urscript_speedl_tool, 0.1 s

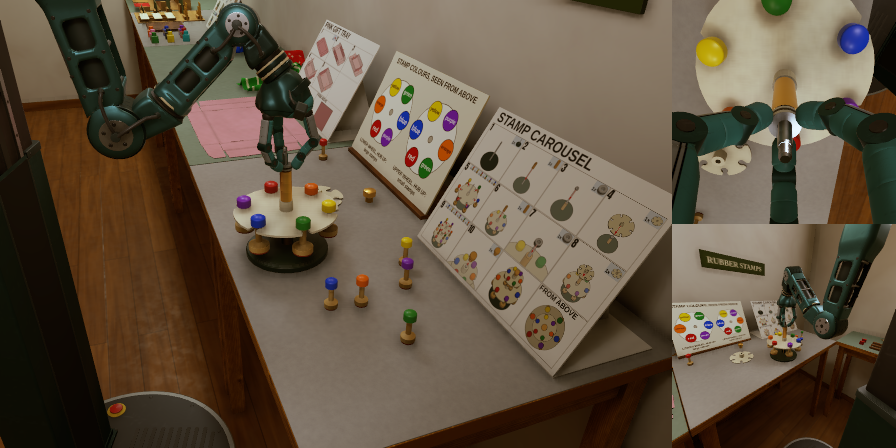R -81 400 936, 0 100 -1, -99 0 15, 20, tips 0 -18 152, 16 9 152, -16 9 152. Base. Camera 1451, 1 49 87, 100 -2 0

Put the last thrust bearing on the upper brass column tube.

speedl(in_tool([0.000, 0.000, 0.000, 0.00, 0.00, 0.00]), a=5)
rq_move(247)
set_thumb([0.000, 0.000, 0.000])
set_index([0.000, 0.000, 0.000])
set_middle([0.000, 0.000, 0.000])
set_base([0.000, 0.000, 0.00])
